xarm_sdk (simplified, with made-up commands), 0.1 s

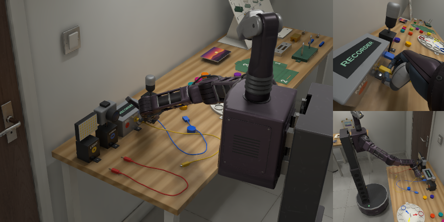R 581 -447 40, 46 -5 -89, -16 -99 -3, 0, tips 16 28 91, 15 49 92, 5 29 63, -9 36 47, -17 32 45. Base. Camera -153 1075 1128, 32 -79 -52, -92 -39 2
arm.set_servo_cartesian([580.9, -446.7, 39.6, -178.0, -27.5, -10.1])
arm.set_gripper_position(0)
arm.move_thumb(15.8, 28.4, 90.8)
arm.move_index(15.3, 49.0, 92.5)
arm.move_middle(4.7, 29.2, 63.4)
arm.move_ring(-8.5, 35.8, 47.2)
arm.move_little(-16.8, 31.8, 44.9)
base.move(0.0, 0.0, 0.0)

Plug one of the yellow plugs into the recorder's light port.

arm.set_servo_cartesian([585.5, -446.7, 39.9, -178.0, -27.4, -11.8])
arm.set_gripper_position(5)
arm.move_thumb(19.2, 55.7, 69.3)
arm.move_index(22.4, 21.6, 66.4)
arm.move_ring(-8.9, 35.2, 47.5)
arm.move_little(-16.2, 31.8, 45.2)
base.move(-0.2, 0.0, 0.0)
